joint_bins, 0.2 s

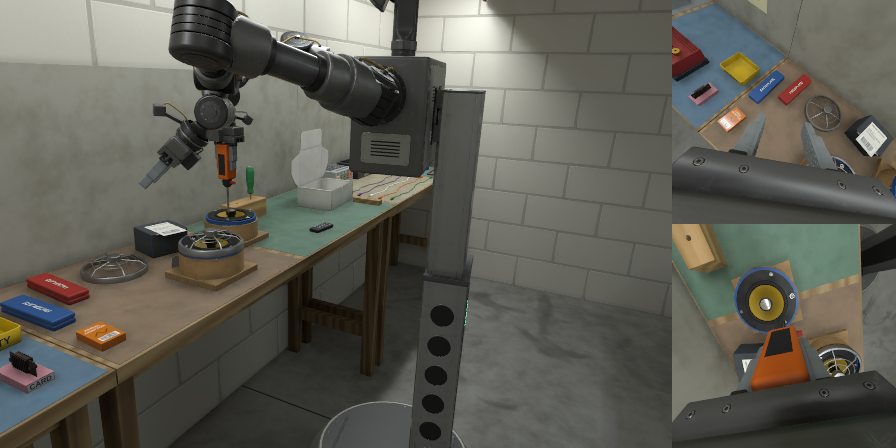R joints 109 -6 -117 71 -69 27 90, 575 -7 261, -1 0 -100, -97 22 1, 42. L joints 121 58 -125 135 -76 -39 5, 514 422 303, 66 24 -71, 34 -94 0, 50. Torso joints 869. Base. Camera -191 1304 531, 29 -91 -29, -95 -31 3

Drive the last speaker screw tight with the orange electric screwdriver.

132 148 135 151 125 120 134 69 127 127 128 127 129 128 127 115 128 128 128 128
